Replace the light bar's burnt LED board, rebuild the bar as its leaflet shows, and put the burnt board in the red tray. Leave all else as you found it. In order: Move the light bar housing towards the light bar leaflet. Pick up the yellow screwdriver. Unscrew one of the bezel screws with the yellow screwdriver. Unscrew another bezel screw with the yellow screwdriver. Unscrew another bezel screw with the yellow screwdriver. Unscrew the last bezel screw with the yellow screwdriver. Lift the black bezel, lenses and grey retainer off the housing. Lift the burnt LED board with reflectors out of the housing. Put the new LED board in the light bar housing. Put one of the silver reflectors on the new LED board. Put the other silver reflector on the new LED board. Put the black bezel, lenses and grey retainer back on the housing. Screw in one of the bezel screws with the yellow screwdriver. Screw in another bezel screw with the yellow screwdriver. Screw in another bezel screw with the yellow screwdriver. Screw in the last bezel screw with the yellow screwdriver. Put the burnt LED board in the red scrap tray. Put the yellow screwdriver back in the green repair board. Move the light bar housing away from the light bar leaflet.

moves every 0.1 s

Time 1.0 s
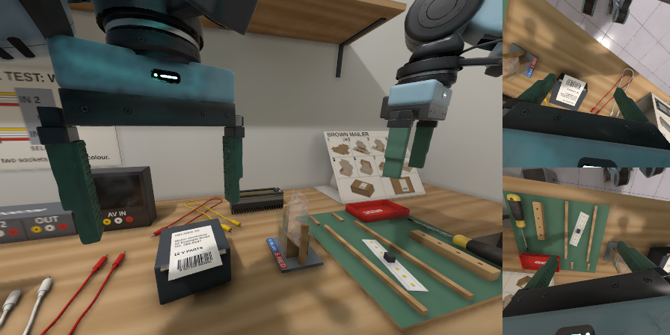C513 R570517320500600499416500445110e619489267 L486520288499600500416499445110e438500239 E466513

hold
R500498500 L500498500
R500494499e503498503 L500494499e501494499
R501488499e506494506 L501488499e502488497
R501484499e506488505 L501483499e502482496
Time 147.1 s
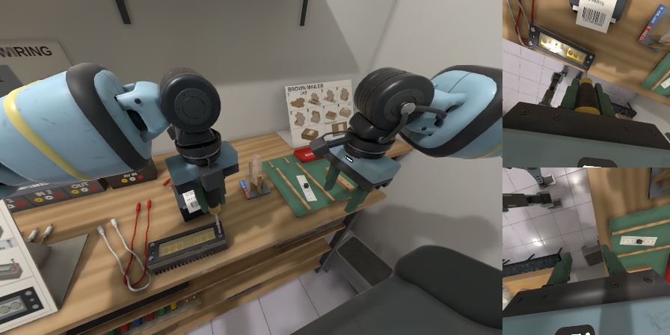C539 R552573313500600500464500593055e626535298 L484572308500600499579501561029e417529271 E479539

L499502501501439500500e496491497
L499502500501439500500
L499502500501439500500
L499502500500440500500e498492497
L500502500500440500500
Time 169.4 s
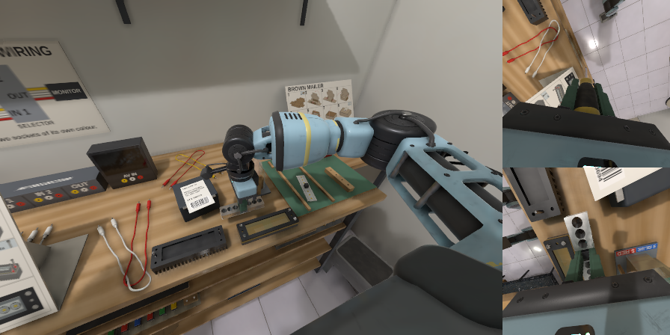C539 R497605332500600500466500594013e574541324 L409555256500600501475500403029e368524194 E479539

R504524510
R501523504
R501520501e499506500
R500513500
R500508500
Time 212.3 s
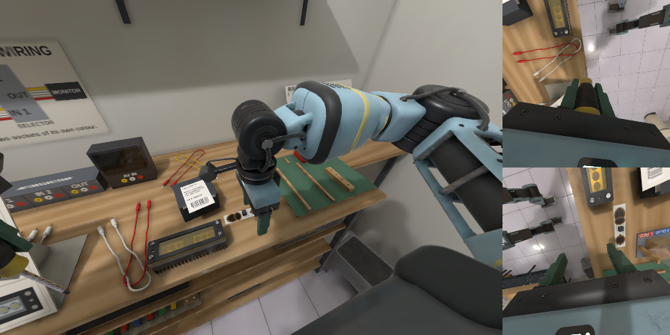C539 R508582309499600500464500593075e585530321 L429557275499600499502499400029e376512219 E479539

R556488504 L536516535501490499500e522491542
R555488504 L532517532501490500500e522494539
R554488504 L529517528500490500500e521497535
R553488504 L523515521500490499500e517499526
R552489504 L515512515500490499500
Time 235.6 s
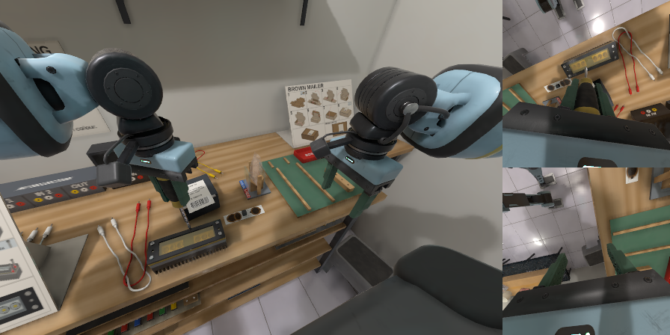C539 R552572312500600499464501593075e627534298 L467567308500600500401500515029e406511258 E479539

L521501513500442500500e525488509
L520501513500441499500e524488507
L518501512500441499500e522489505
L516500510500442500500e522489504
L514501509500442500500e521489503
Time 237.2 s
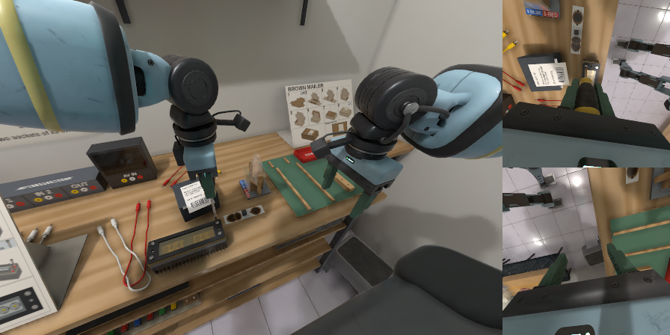C539 R552572312500600499464501593075e627534298 L481570316500600500524500403029e428499262 E479539

L501509499
L500506500
L500502500
hold
hold
L500502500500519500500
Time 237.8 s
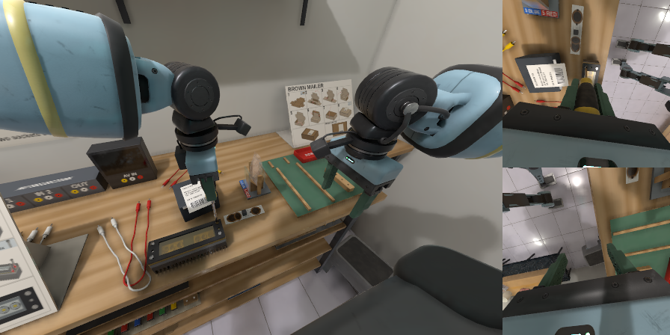C539 R552572312500600499464501593075e627534298 L481571316499600500524500403029e428500263 E479539

L500502499500539500500e491510503
L499502499500550499500
L498502499500554499500e489513504
L498501499500556500500
L499501499500557500500
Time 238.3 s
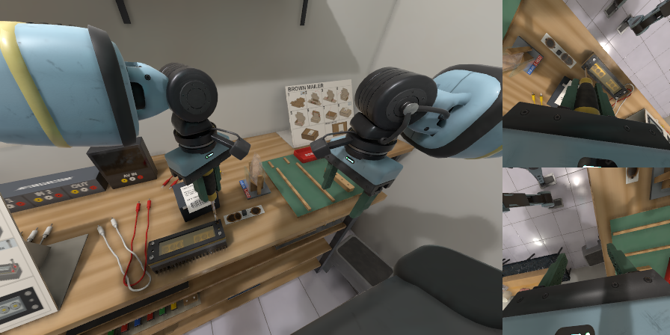C539 R552572312500600499464501593075e626534298 L481572315500600500431500428029e423506265 E479539

L498501500500558500500e492514504
L498501500500557500500
L498501500500557501500e495513504
L498501500501557501500
L497502501500557500500e497511504
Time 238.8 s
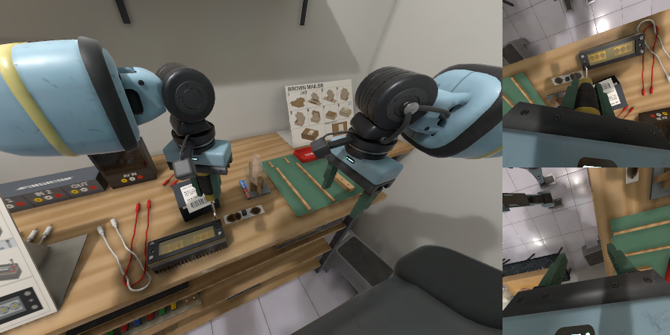C539 R552572312500600499464500593075e626534298 L481571315500600500403500526029e419514267 E479539

L497502501500557500500
L498502501501557501500
L498502502501557501500e499511504
L498502502500557501500
L499502502501557501500e501507503
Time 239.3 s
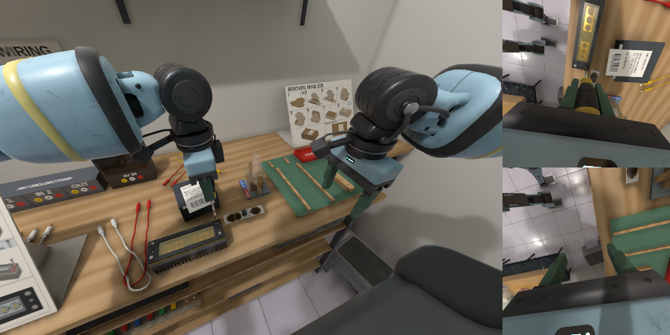C539 R552572312500600499464501593075e626534298 L480571316501600500477501597029e418520269 E479539

L499502502501557501500
L500502502501556501500
L500502502501557501500e501508503
L500502502501557501500
L500502501501557500500e502506503
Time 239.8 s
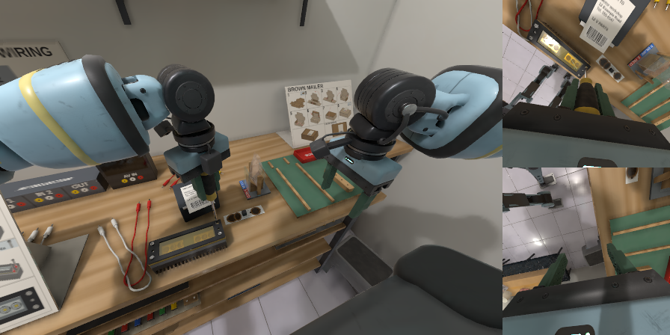C539 R552573312500600500464500593075e626534298 L481572317500600499574500567029e418525271 E479539

L500502501501557500500
L501502501501557500500
L501502500501554500500e501505502
L501502500501537500500
L500501500500517500500
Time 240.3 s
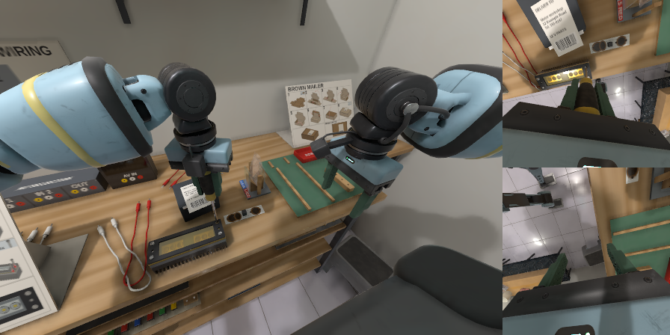C539 R552572312500600499464501593075e627534298 L481571316500600500599500487029e419527271 E479539

L500497501500493500500
L499493501500472500500
L499493500500455500500e501490498
L499497500500445500500e500491498
L499499499500441500500
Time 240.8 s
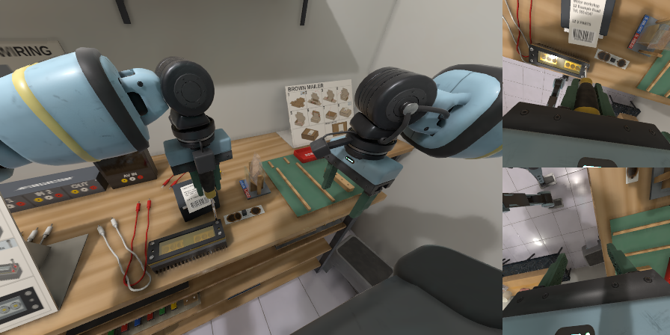C539 R552573312500600500464500593075e626535298 L481570317500600500584499554029e419525271 E479539

L499500499499441500500e499492497
L499501499499441500500
L499499499500441500500e499489496
L499499499500441500500
L499499499499441500500e501490497
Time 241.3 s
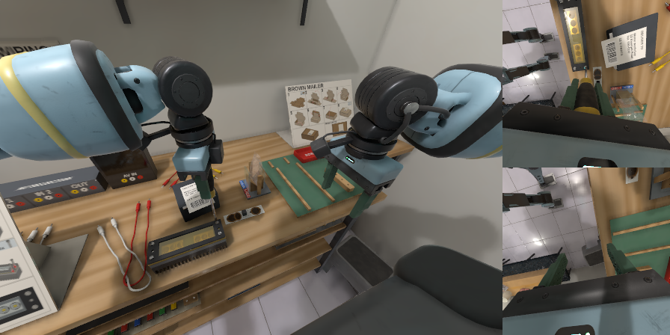C539 R552572312500600499464501593075e627534298 L480570316500600500489500599029e418520269 E479539

L500500499499441500500
L501499499500441500500e501487495
L501500498500441500500
L501499498500441500500e502487495
L501500499499441500500
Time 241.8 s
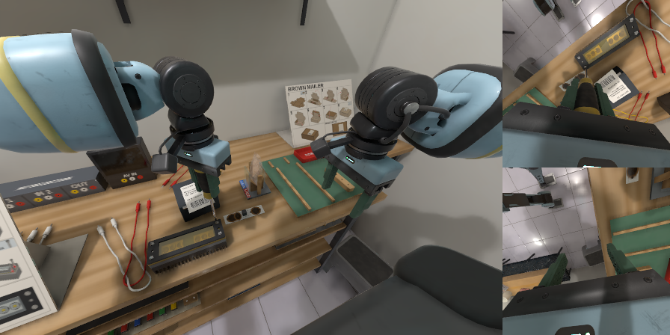C539 R552572312500600499464501593075e627534298 L480569315500600500406499534029e419514267 E479539

L501500500499440499500e505487496
L502500500500440499500
L502499499500441500500
L502499500500441500500e508486496
L501500501500441500500
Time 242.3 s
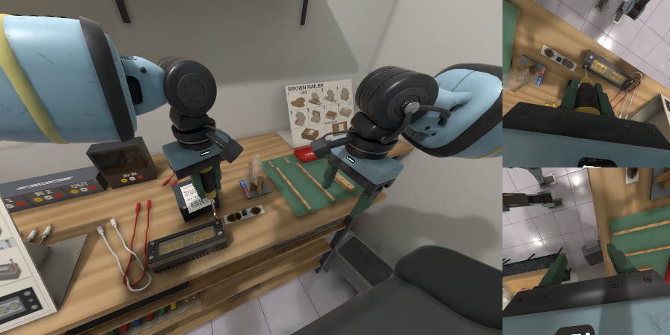C539 R552572312500600499464501593075e627534298 L481569315500600500428500430029e423507265 E479539

L501500501500441500500e509485495
L501500501499443500500
L501500501500456499500e508488495
L500502500500471500500
L500504500500485500500
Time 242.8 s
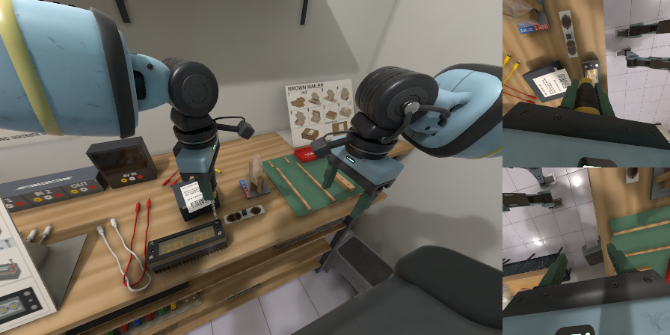C539 R552572312500600499464501593075e627534298 L481570316500600500501500400029e427500263 E479539

L500505500
L500504500
L500502500
hold
hold
L500501500500518500500
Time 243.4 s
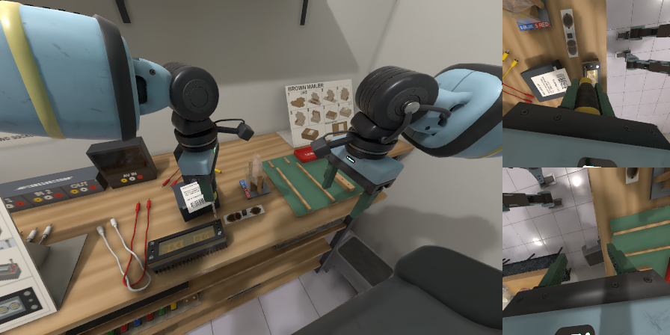C539 R552572312500600499464501593075e627534298 L481571316500600500499500400029e427501263 E479539

L500501499500537500500
L499502499500548500500e492511504
L499502499500553500500
L499502499500555500500
L498502500500555500500e492513504
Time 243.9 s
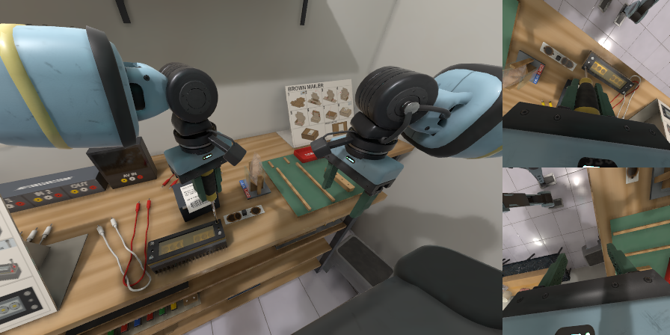C539 R552572312500600499464501593075e626534298 L481571315500600500419500442029e423507265 E479539

L498502500500555500500
L498502500500555500500
L498502501500555501500e496512504
L498502501500555501500
L498502501500555501500e497510503
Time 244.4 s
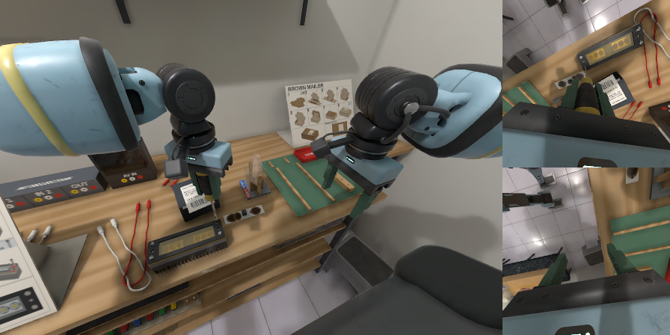C539 R552572312500600499464501593075e626534298 L481571315500600500408500539029e420514267 E479539

L498502501500555500500
L498502502500555500500
L498502502501555500500e499510504
L499502502501555501500
L499502502501555501500
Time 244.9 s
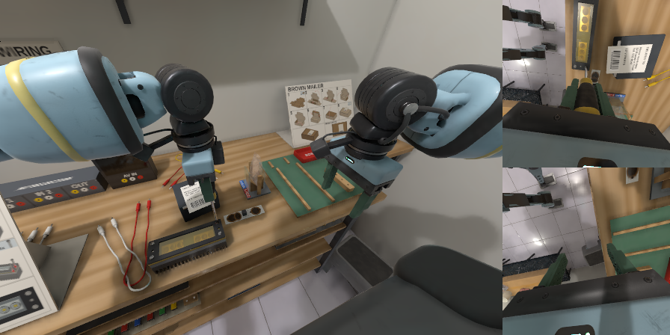C539 R552573312500600499464500593075e626534298 L480572316500600500486500599029e418520269 E479539

L499502502501555501500e500509503
L500502502501555500500
L500502502501555500500e500507502
L501502502501556500500
L501502501501556500500
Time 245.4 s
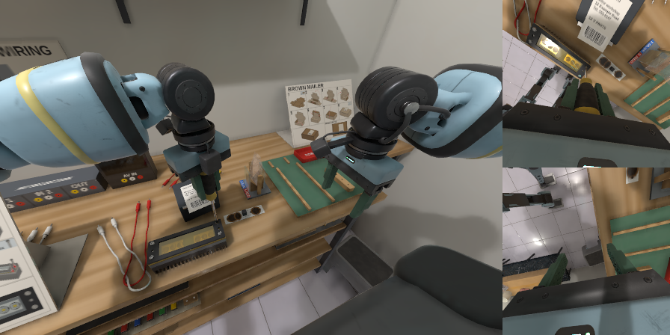C539 R552572312500600499464501593075e627534298 L481571316500600499578500563029e418524270 E479539

L501502501501555500500e500508502
L501503501501555500500
L501503500501552500500e501505502
L500502500500537500500
L500502500500518500500
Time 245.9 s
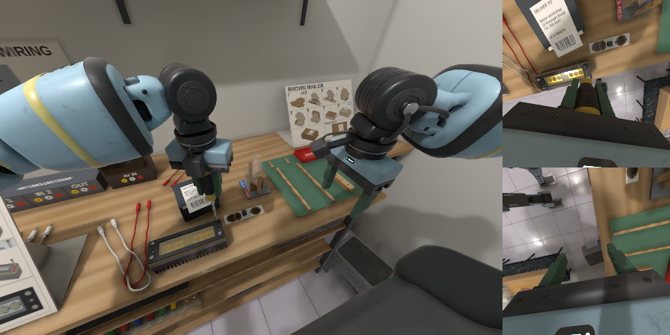C539 R552572312500600499464501593075e626534298 L481572316500600500599500485029e419527271 E479539

L500498501500493500500
L499494501500471500500
L499493500500455500500e500489497
L499497500500446500500e500488497
L499499500500442500500
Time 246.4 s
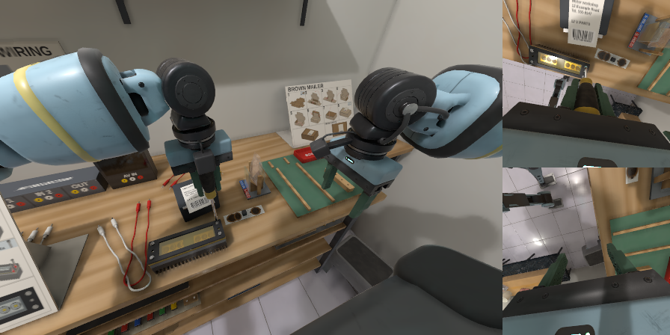C539 R552573312500600499464501593075e626534298 L481570317500600500585500552029e419524271 E479539

L498500500500441500500
L498499499499441500500e499492497
L499500499499440500500
L500500499500440500500e500489496
L500500498500441500500
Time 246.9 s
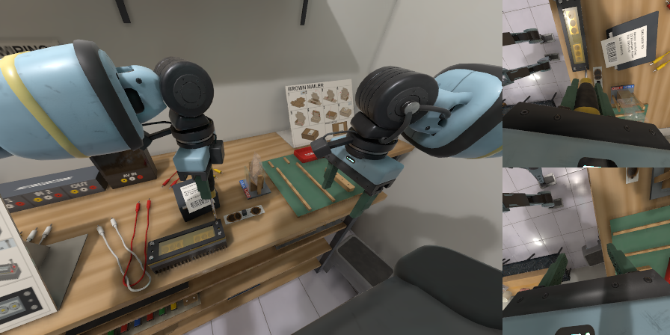C539 R552572312500600499464501593075e627534298 L480570316500600500490500600029e419519269 E479539

L500499499500441500500e501488496
L500499499499441500500
L501500499500441500500e503487496
L501501498500441500500
L501499499500441499500e503488496
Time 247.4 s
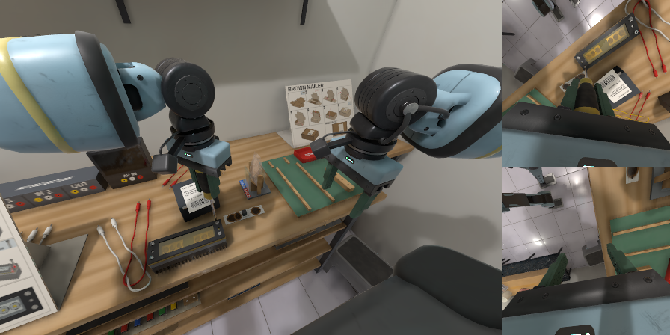C539 R552572312500600499464501593075e626534298 L480570315499600500407499536029e420513267 E479539

L501500499500440499500
L501499500500441500500e506485495
L502499500499441500500
L502499500500441499500
L502500500500440500500e508486495
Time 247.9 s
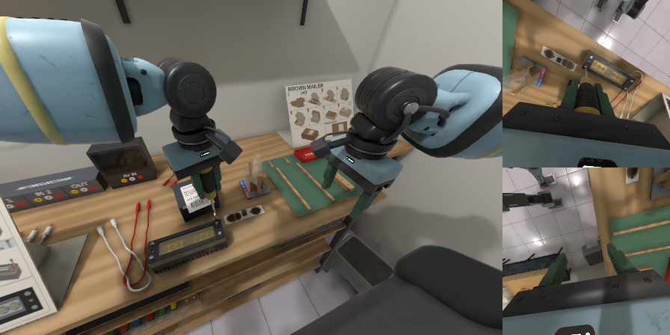C539 R552572312500600499464501593075e626534298 L481570315500600500427500432029e422507265 E479539

L501500501500441500500
L501499501500443500500e511485495
L501501500500456499500
L501502501500471499500
L499505500500485500500
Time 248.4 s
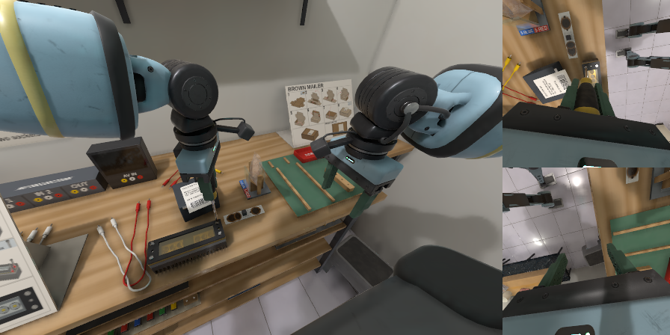C539 R552572312500600499464501593075e627534298 L482571316500600500499500400029e427501263 E479539

L500505500
L500504500
hold
hold
L500501500500519500500e498504502
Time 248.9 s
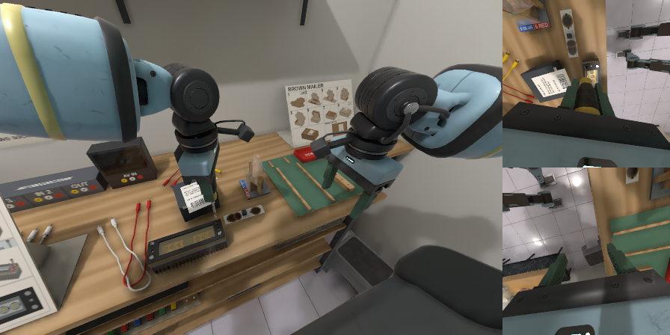C539 R552572312500600499464501593075e627534298 L481572316500600500497500400029e427501263 E479539

L500501500500538500500
L499502499500548500500e491512504
L498502499500552500500
L498502499500555500500e491514505
L498502500500555500500
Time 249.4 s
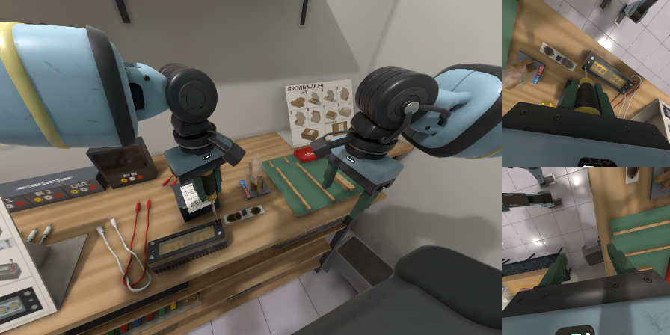C539 R552572312500600500464500593075e627534298 L481572315500600501418500442029e423507265 E479539

L498502500500556500500e494513505
L498502501500555501500
L498502501500555501500
L498502501500555500500e496512504
L498502501500555500500
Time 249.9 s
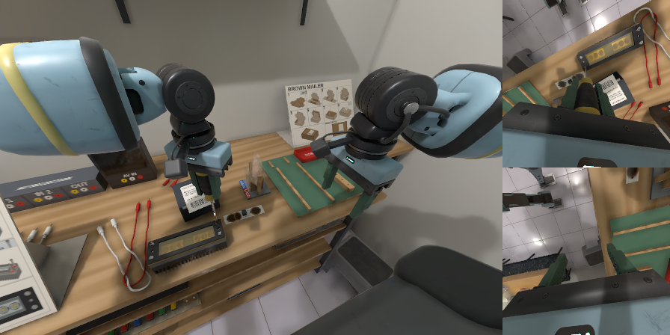C539 R552572312500600499464501593075e627534298 L481572315500600500408501540029e420513267 E479539

L498502501501555500500
L498502502501556500500e497510503
L499502502501556501500
L499502502501555501500
L499502502501555501500e499510503
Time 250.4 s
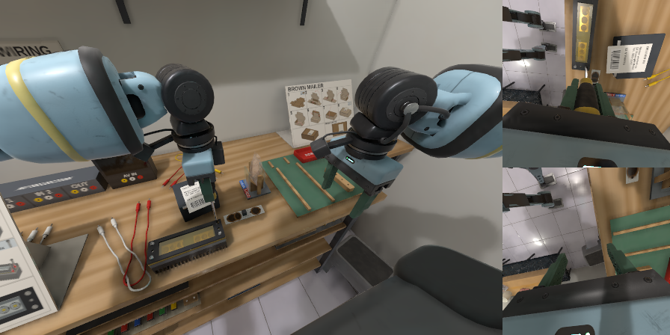C539 R552572312500600499464501593075e626534298 L480572316500600500486500599029e418519269 E479539

L499502502501556500500
L500502502501555500500e500509503
L500502502501555500500
L501502502501555501500e502507503
L501502501501556500500
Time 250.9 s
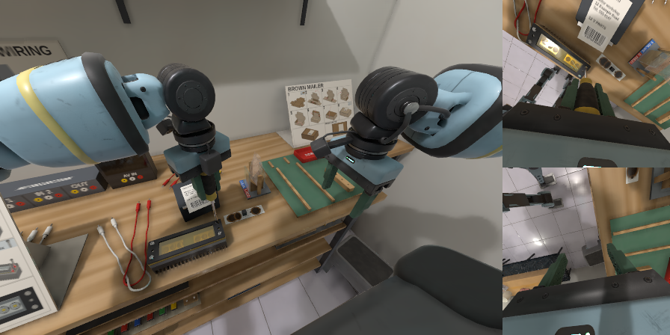C539 R552572312500600500464500593075e627534298 L481572316500600500578500563029e419524270 E479539

L501502501501556500500e500507502
L501503501501555500500
L501503500500552500500
L500502500500537500500e500503501
L500502500500518500500
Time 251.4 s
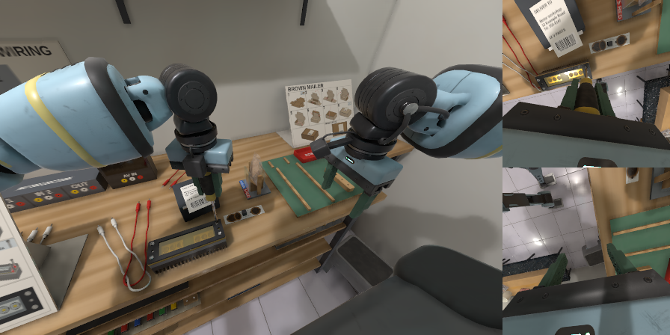C539 R552573312500600499464501593075e626534298 L481572316500600500599500485029e419527271 E479539

L499498500500493500500
L499494501500472500500
L499493501500456500500
L499497500500446500500e501490498
L499500499500441500500
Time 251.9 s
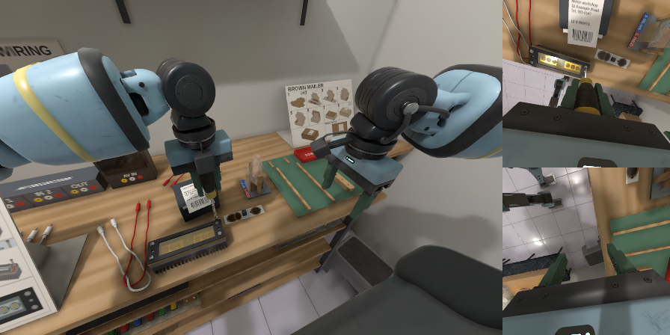C539 R552572312500600499464501593075e627534298 L481570317500600500585500552029e419524271 E479539

L498500500500441500500e499491497
L499499499499441500500
L499499499499441500500e501490497
L499500499500441500500
L500500499500440500500e501488496
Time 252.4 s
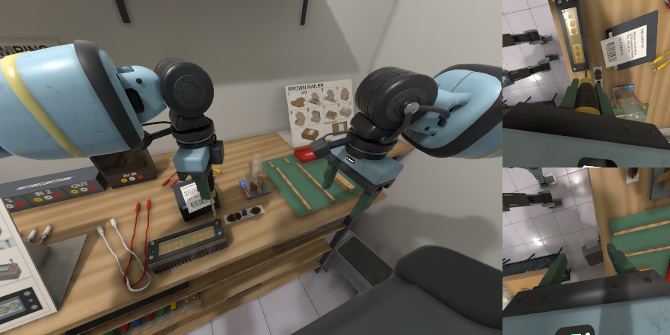C539 R552572312500600499464501593075e627534298 L480570316500600500491500600029e419519269 E479539

L500499499500441500500
L500500498500441500500
L501500498500441499500e501489496
L501500499500441499500
L501499499499441500500e505487496
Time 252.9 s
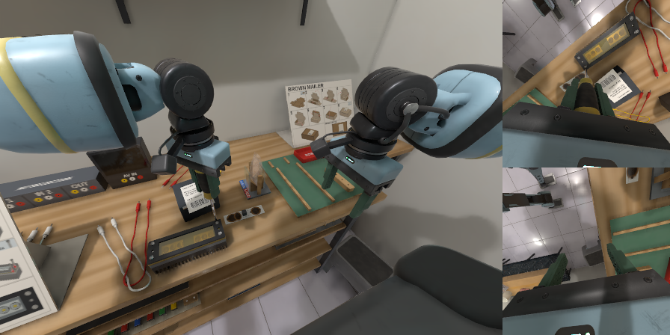C539 R552572312500600499464501593075e627534298 L480570315500600500407500536029e419513267 E479539

L501500499499441500500
L501499500500441500500e505486495
L502500500500441500500
L502500500500441500500e507486495
L502500500500440500500
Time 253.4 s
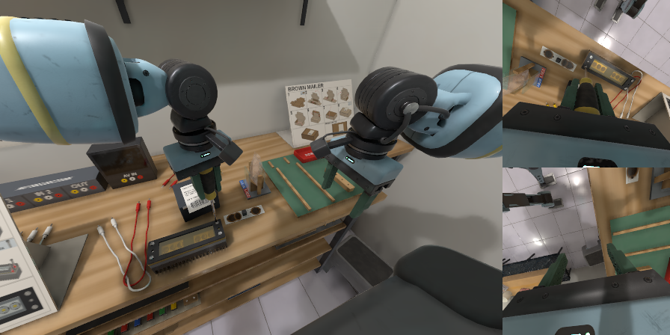C539 R552572312500600499464501593075e627534298 L481570315499600500427500432029e423506265 E479539

L501499501500441499500e509484494
L501499501500444499500
L501500501500456500500
L501502500500471500500
L500504500500485500500
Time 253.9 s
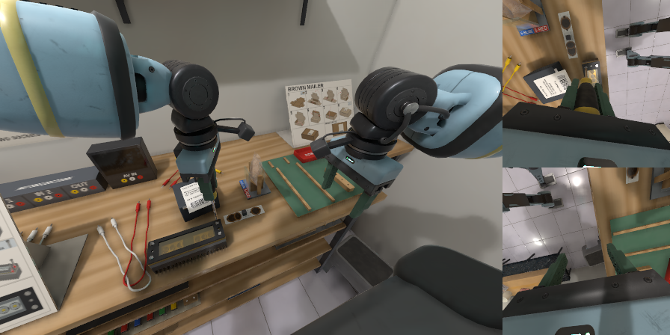C539 R552572312500600499464501593075e626534298 L482571316500600500498500400029e427500263 E479539

L500506500
hold
L500502500
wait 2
L500502500500524500500e497505502
L499503499500549500500
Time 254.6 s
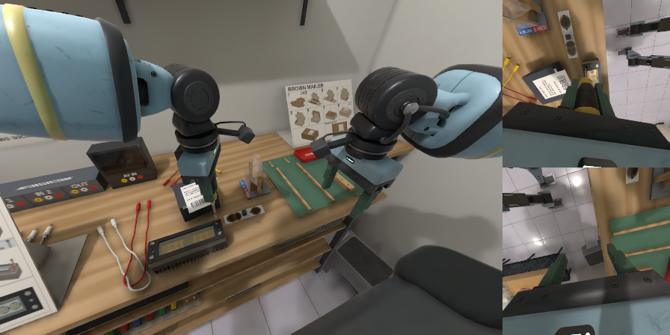C539 R552572312500600499464501593075e627534298 L481572316499600500486500401029e427501263 E479539

L499503499500558500500e489515505
L498503499500559500500
L498503500500559500500e491516506
L498503500500560500500
L497503501500560500500e492514504
